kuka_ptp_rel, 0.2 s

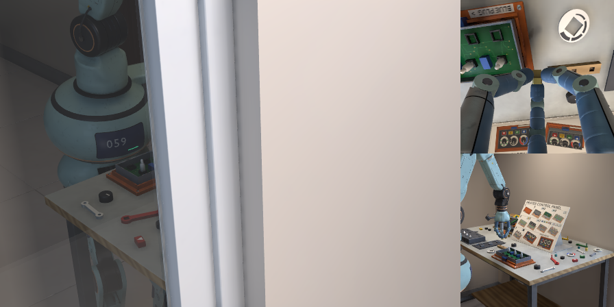R joints -25 9 132 -8 32 -34, 290 141 111, -2 -1 -100, 42 91 -2, 10, tips 0 -14 146, 12 7 146, -10 6 146. Torso joints 251. Base. Camera 1956 -633 905, -80 41 -44, 47 88 -4

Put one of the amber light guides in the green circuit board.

PTP_REL {A1 5.85, A2 -2.66, A3 5.05, A4 0.80, A5 -2.24, A6 -11.50}
GRIP(0.0)
SET_index({index_x -0.5, index_y -1.1, index_z -0.5})
